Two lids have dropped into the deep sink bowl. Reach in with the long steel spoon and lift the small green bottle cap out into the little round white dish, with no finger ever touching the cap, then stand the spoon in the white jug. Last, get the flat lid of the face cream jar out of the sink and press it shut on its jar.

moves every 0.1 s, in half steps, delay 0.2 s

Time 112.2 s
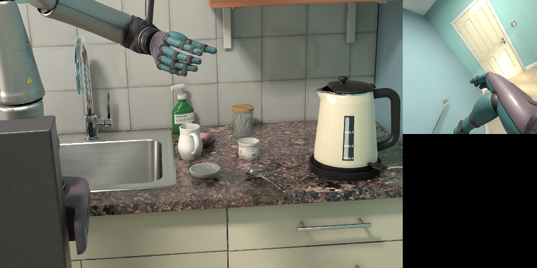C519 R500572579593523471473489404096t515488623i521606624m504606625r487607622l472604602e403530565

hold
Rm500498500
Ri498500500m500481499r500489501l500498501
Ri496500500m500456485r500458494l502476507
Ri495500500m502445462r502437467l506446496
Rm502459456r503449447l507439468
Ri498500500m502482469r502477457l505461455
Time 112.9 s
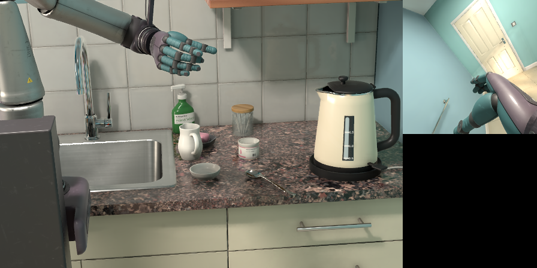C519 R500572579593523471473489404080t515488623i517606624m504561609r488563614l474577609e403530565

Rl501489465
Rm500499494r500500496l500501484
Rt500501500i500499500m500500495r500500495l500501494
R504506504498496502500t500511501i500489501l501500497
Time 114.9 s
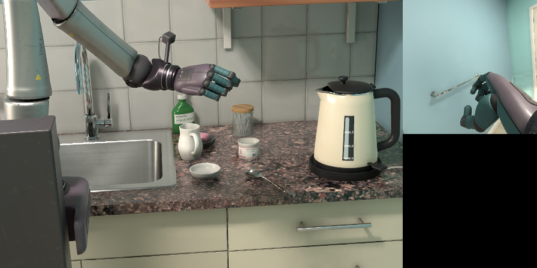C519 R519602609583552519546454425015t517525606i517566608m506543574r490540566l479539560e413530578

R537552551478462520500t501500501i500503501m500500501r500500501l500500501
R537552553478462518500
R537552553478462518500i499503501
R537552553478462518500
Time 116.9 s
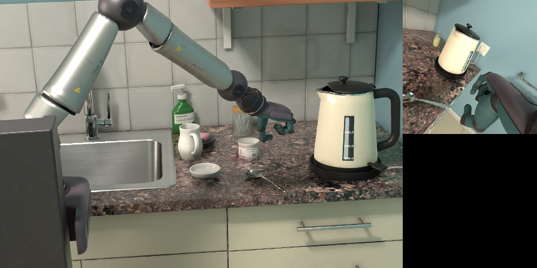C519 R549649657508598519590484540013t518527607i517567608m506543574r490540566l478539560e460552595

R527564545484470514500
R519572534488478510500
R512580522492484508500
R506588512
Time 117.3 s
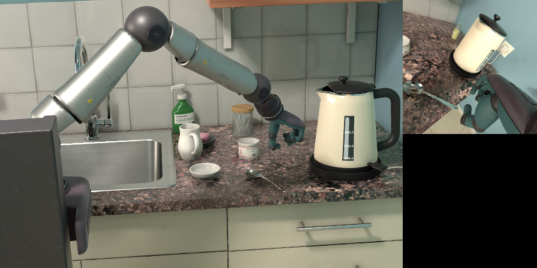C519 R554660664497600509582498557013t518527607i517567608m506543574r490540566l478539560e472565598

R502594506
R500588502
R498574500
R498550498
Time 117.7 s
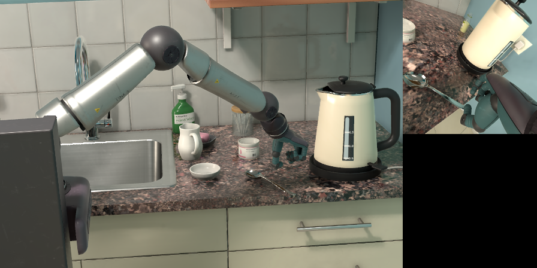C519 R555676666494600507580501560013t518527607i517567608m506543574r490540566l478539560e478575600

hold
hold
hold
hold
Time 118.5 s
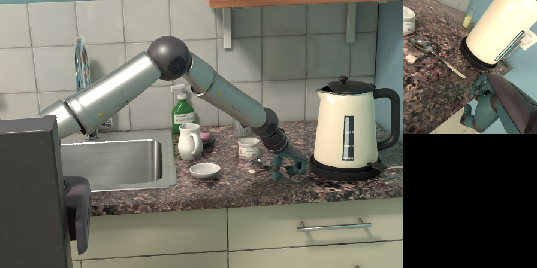C519 R555682666494600507580500560013t518527607i517567608m506543574r490540566l478539560e480579601

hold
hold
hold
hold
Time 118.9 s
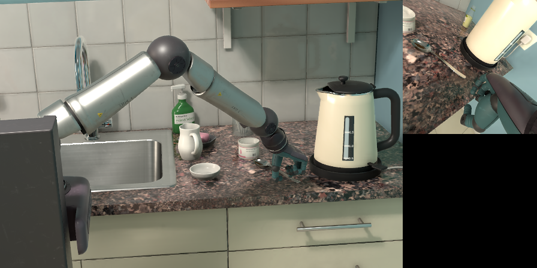C519 R555682666494600507580500560013t518527607i517567608m506543574r490540566l478539560e480578601

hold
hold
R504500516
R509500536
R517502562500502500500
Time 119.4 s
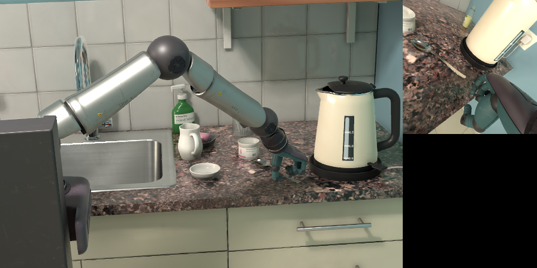C519 R555682666494600507580500560013t518527607i517567608m506543574r490540566l478539560e480579601

R522502578500504500500
R524504587
R522504584500504498500
R517510568500504498500
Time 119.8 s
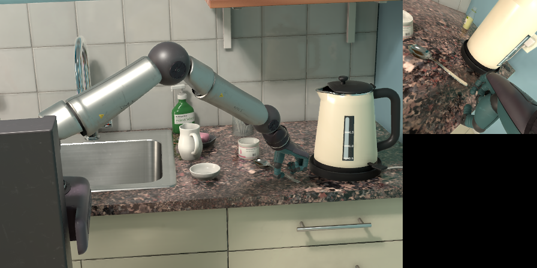C519 R558683676494600507581501559013t518527607i517567608m506543574r490540566l478539560e479587611

R511514546
R506522524
R502528510
R500532504
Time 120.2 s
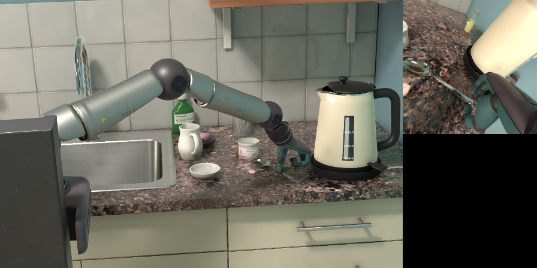C519 R561685687495600507582500558013t518527607i517567608m506543574r490540566l478539560e478597618

R500530500
R498522498
hold
hold
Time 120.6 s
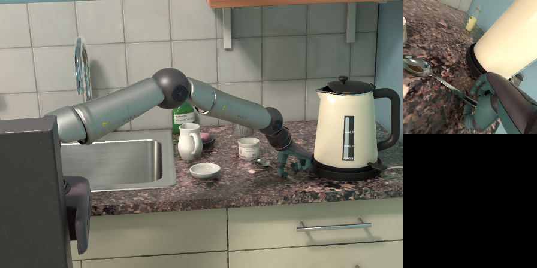C519 R562690689495600507582500557013t518527607i517567608m506543574r490540566l478539560e479602619

hold
hold
R498502498
R498504498
R498504498
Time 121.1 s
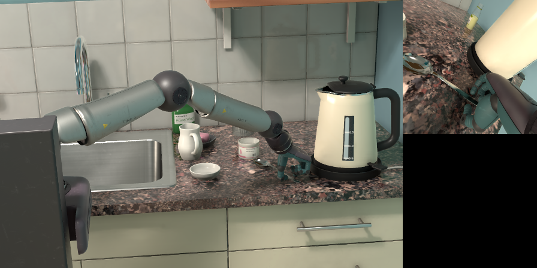C519 R562691689495600507582500557013t518527607i517567608m506543574r490540566l478539560e479602619

hold
hold
R498498498
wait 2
R498502498
R498504498
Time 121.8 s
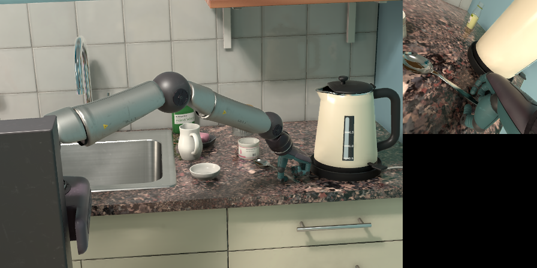C519 R562692689495600507582500557013t518527607i517567608m506543574r490540566l478539560e479603619

R498504498
hold
hold
R498504498t499500500
R498508498
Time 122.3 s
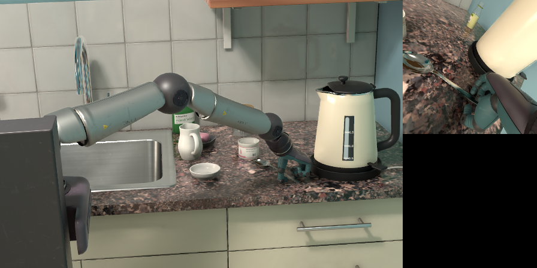C519 R562693689495600507582500557013t518527607i517567608m506543574r490540566l478539560e479603619

hold
hold
hold
R504504498t500505500i500495500
R510500498500498500500
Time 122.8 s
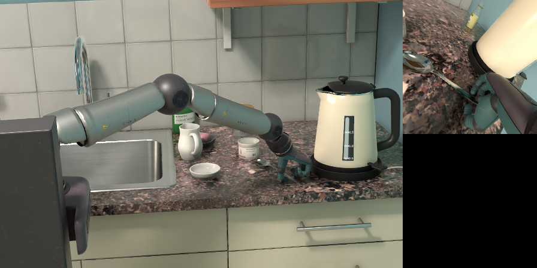C519 R562693689495600507582500557013t517527606i517567607m506543574r490540566l478539560e479604619

hold
R504498496i500496500
Ri500496501
Rt500498501i501496501
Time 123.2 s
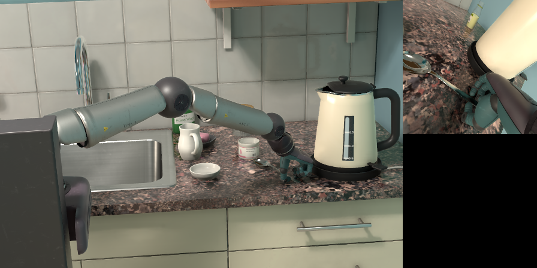C519 R563693689495600507581500558006t518532606i518562607m506543574r490540566l478539560e479606619

Rt500496500i501495500
Ri501495500
Ri500495500
Ri500495500
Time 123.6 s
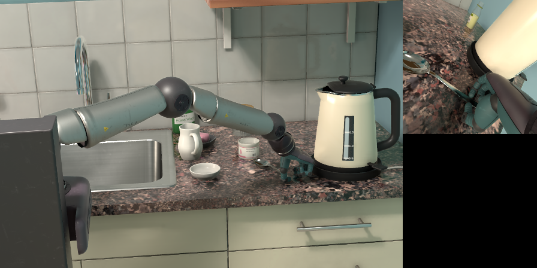C519 R563693689495600507581500558005t517529606i519556608m506543574r490540566l478539560e480606619

Rt500502500i500499500
Rt501506499i501497498m500500498r500500498l501500498
R492496490500504500500t501509497i501494496m500500497r500500497
R484492480500508500500t500504499i500497498m500500497l501500497
R471490459500516500500t500501499m500500497r500500497
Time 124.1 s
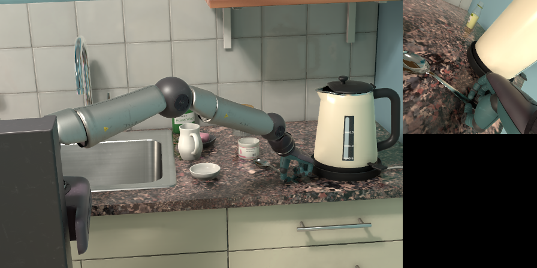C519 R563693689495600507581500558002t518531606i519554608m506543573r490540565l479539559e479605619

R457490439500526500500m500500497r500500497l500500498
R444492423500534500500i501496498l500501498
R438494413500538500500
R436496411500540500500
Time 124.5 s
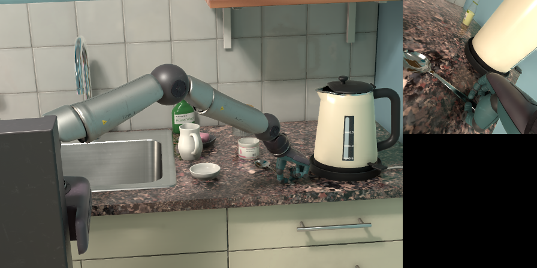C519 R558692682496600508587500549002t518531607i519554607m506543569r490540562l479539556e475591619

R434498413500540500500
R434500419500538500500t499502498r500501499
R436502423500538500500
R443504433498534500500
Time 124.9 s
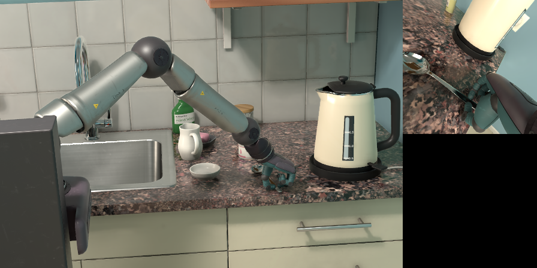C519 R548692668498600509596500528002t518531607i519554607m506543569r490540561l479540555e464579625

R453504447498528500500
R467502463498518500500
hold
R492500490
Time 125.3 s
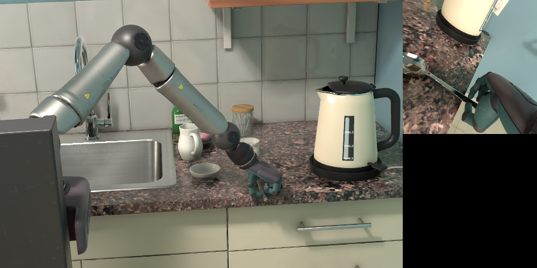C519 R539692658499600509600500509002t518531607i519554607m506543569r490541560l479540555e454575632

hold
hold
hold
Rt500502498i500497499
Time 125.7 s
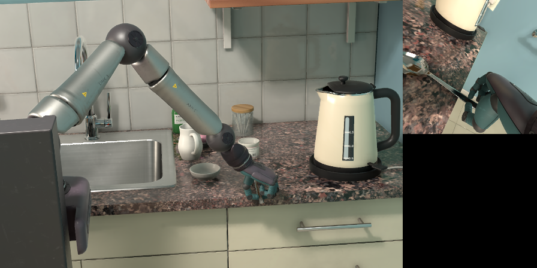C519 R537693656500600509600500507002t518531607i519554607m506543569r490541560l479540555e453575633

Rt500501500i500499500
Rt500499500i500501500
Rt500496501i500503500
Rt500494501i500506500
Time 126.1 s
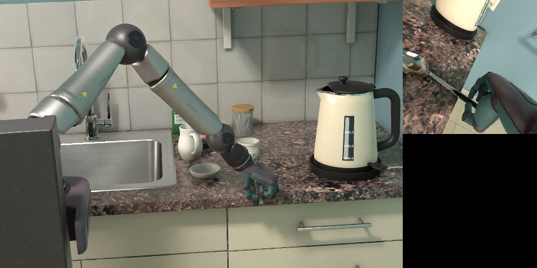C519 R537693656500600508600500507002t518531607i519554608m506543569r490541560l479540555e453575633

Rt499489500i498515500m500500502r500500502l500500502
Rt499494500i498512500m500500504
Rt500500499m500500504l500500502
Rt500503499m500500503r500500502l500500502
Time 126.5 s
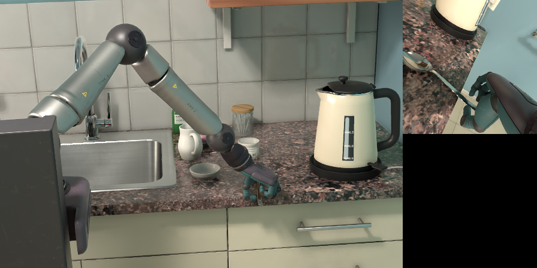C519 R537693656500600508600500507018t517521608i518567608m506543571r490541562l479540556e453575633

Rr500500502
R498494498t500501499m500500501r500500502
R498478496502502502500r500500502l500499501
R498462490504504504500
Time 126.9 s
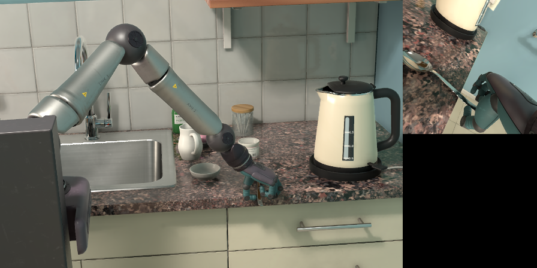C519 R537693656500600508600500507017t517524607i517569608m506543574r490541564l478540558e453575633

R503456472512512512500r500499501
R505462452522520522500l501500501
R507472440529528529500
R507480440533532535500
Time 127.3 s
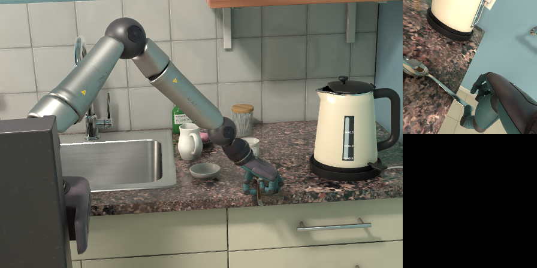C519 R537687653494599514600506501016t517525606i517569608m506543574r490540566l478539559e456569626

R505488452535534537500
R503494464537536539500
R501500472537538539500
R501504474539538541500
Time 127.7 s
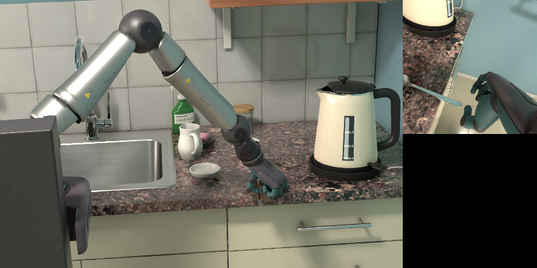C519 R538685645479591536595527485016t517525606i517569608m506543574r490540566l479540559e467564607

R500508476539538541500
R500508476539538541500e546522425
R498510478539538541500e539526431
R496510482539538539500
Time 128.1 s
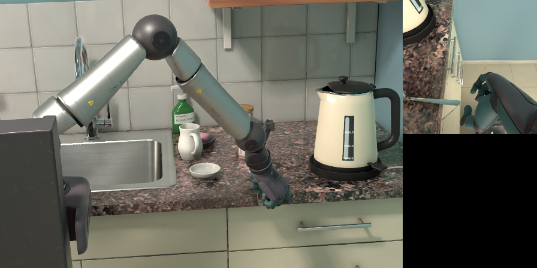C519 R538685642471574560581553474016t517525606i517569608m506543574r490540566l479540560e475567594

R496512484539538539500
R496514486539538539500
R496516490539538541500
R494518494539538541500
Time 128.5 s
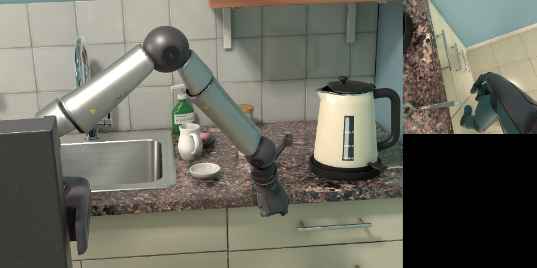C519 R538686640472551581559576473016t517525606i517569608m506543574r490540566l479540560e481572582

R494518498537538541500
R494518502537538541500
R494520504537538539500
R492522506539538539500
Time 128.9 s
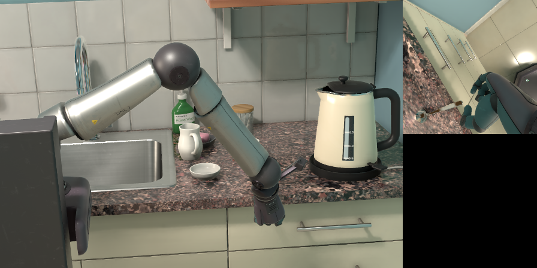C519 R537689641483525595534592481016t517525606i517569608m506543574r490540566l479540560e486580573

R492522508537538539500
R492520510535536537500e517550472
R492516510529528529500e512536496
R494512508522520520500e508522510
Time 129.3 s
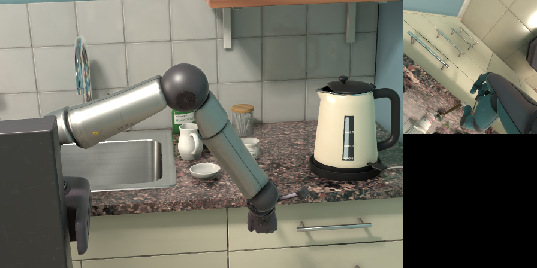C519 R537691642502502600509600498016t517525606i517569608m506543574r490540566l479540560e490589565

R496506504512512512500e506514510
hold
hold
hold
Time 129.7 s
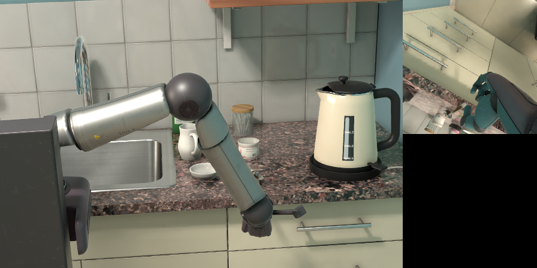C519 R537693643511493599499600507016t517525606i517569608m506543574r490540566l479540560e491592566

hold
R492498516500506500500
R487498532500512500500
R485498546500514500500
R485498550500512500500
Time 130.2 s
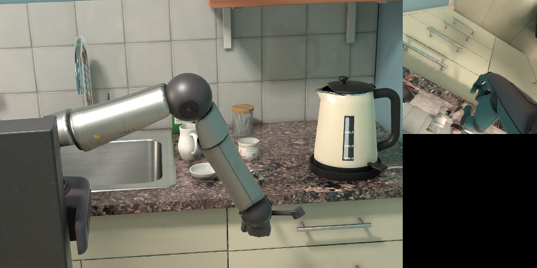C519 R537693645515493599499600507016t517525606i517569608m506543574r490540566l479540560e491592566

R489498552
R493500550
R497498548
R499500542
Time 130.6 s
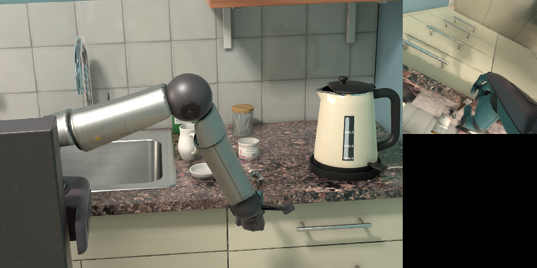C519 R535693654520493598500600507016t517525606i517569608m506543574r490540566l479540560e491593568

R497498530
hold
R498498504
hold
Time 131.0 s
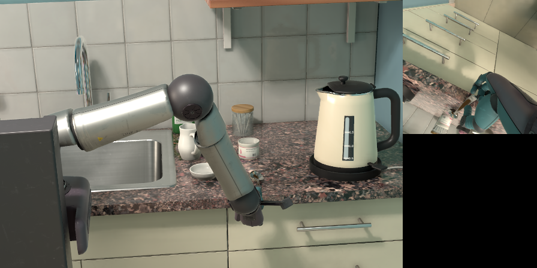C519 R535693659520493598500600507016t517525606i517569608m506543574r490540566l479540560e491594571

hold
Rt501505500i501495500
R498496500
Rt500504500i500495500
R498496500t500502500i500495500
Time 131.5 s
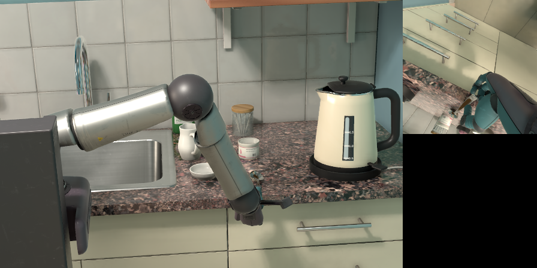C519 R535693659520493598500600507011t518528606i518565608m506543574r490540566l479540560e491594571

Ri501495500
Rt500502500i501495500
Rt500503500i501495500
Rt500504500i500495500
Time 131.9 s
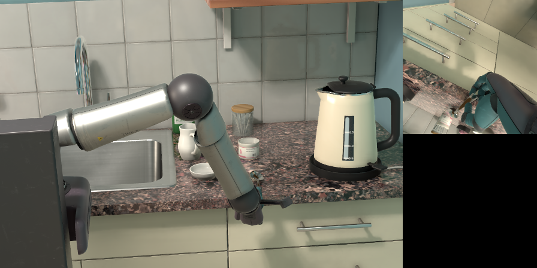C519 R535692659520493598500600507006t518530606i519560608m506543574r490540566l479540560e491593571

Rt500504500i500495500
Rt500504500i500495500
Rt500503500i501496500
Rt500503500
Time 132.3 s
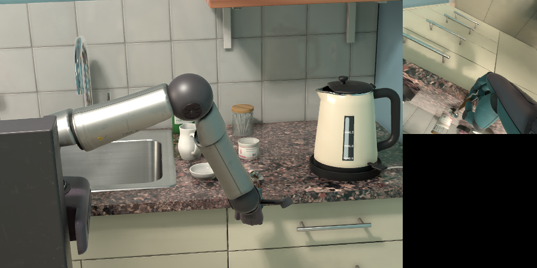C519 R535692659520493598500600507000t518535607i519554608m506543574r490540566l479540560e491593571

Rt500503499
Rt500500499i500498499
R498490498t501504497i501494496m500500498r500501498l500500498
R498474498t501508495i502490493m500500497r500500497
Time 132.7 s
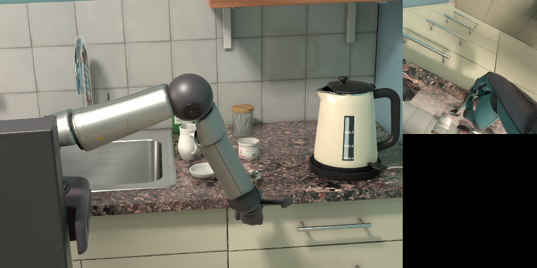C519 R535692659520493598500600507000t517537606i519552609m506543574r490540566l479540560e491593571

R498456498t502510494i502490493m500500497r500500497l500500497
R498446500t501511495i502490494m500500497r500500497
R498446500m500500497r500500497l501501498
R498450500m500500497r500500497l501501498
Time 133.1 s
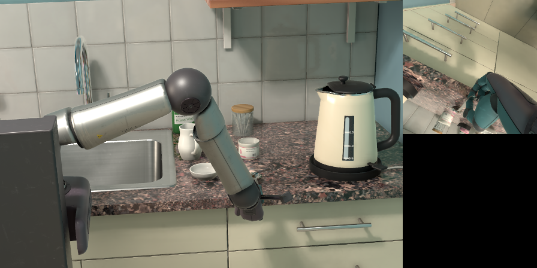C519 R535687659520493598500600507000t518537606i519551608m506543570r490540563l479540557e490588571

R498462500m500500497r500500497l500501498
hold
R498490500m500500497r500501497l500500498
hold
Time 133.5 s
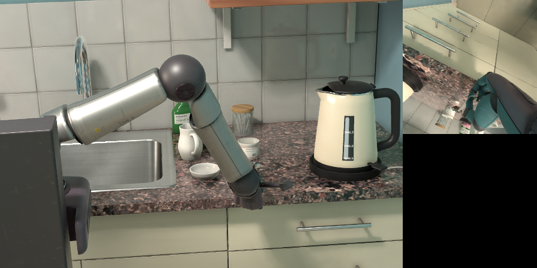C519 R535680659520493598500600507000t517537606i519551608m506543567r491540559l479541554e488583571

Rm500500497l500501498
hold
R494488506500498496500m500501499r499501499l500501498
R469440535498480484500
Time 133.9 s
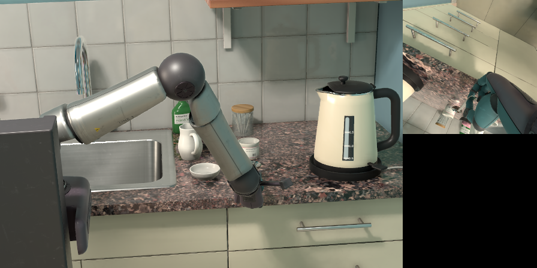C519 R535680659520493598500600507000t517537606i519551608m507543564r491541557l478542552e487582571

R441386571495460468500
R412358606493440450500m500501499r500502499
R393360628491426438500
R377380640494414426500
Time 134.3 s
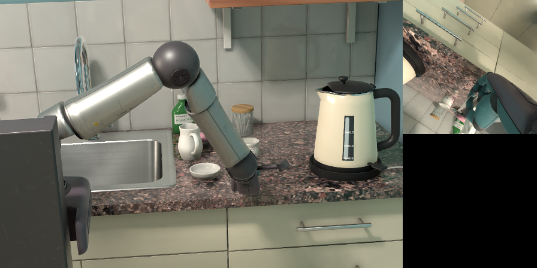C519 R527665669500494600514599506000t517537606i519551608m507544563r490542556l478542551e482572576

R367398643496406420500
R353422641500400412500
R343440637504394408500
R337462631510392404500
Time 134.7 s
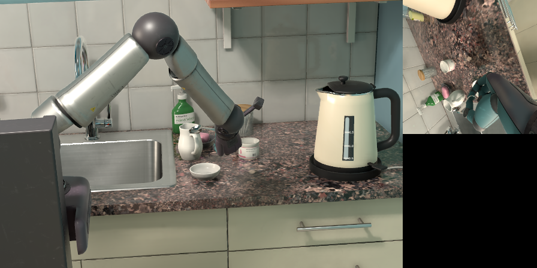C519 R504648692450509586550584520000t517537606i519551608m507545562r490543556l478542550e472562589

R333480623514390402500
R336498613518388402500
R338510605522388402500
R346522595526390405500
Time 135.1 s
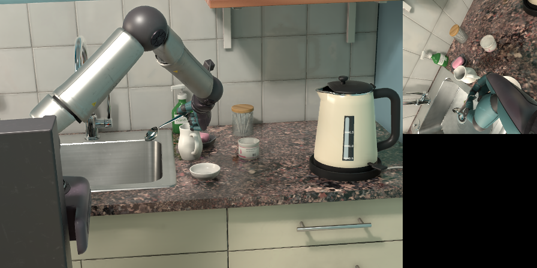C519 R475645713422544544562547563000t517538606i519551608m507545562r490543556l478542550e467562604

R352528587530394407500
R360530577532400411500
R369528571534404417500
R381524564532412423500
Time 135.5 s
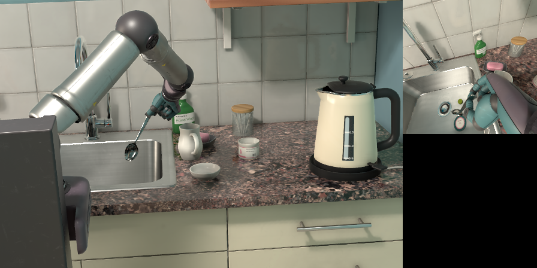C519 R451651727441580508524509597000t517538606i519551608m507545562r490543556l478542550e460567619

R395524558529422433500
R421532546523444452500
R445546537515468472500
R461566535508482484500
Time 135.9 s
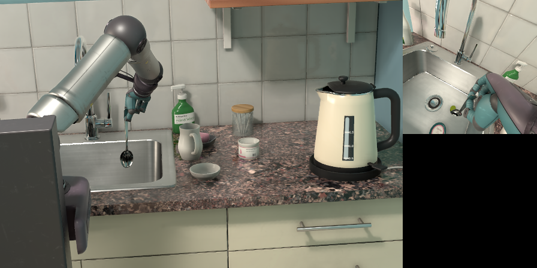C519 R434657737475597503477492597000t517538606i519551608m507545562r490543556l478542550e452571630

R463582539506486488500
R463594545506488488500
R461598547506488488500
R459596545508488488500
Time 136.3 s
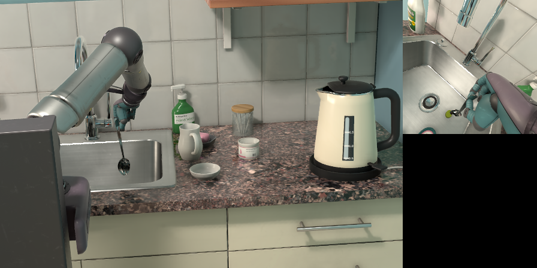C519 R428670744484599504466490594000t517538606i519551608m507545562r490543556l478542550e450581638

R461592543506488490500
R467576535506490492500
R475558526504492492500
R486534514
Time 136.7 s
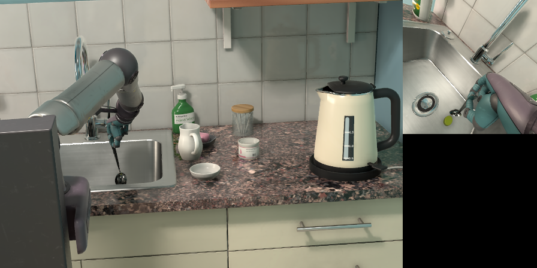C519 R422686752489599507459489590000t517538606i519551608m507545562r490543556l478542550e445596647

hold
hold
hold
hold
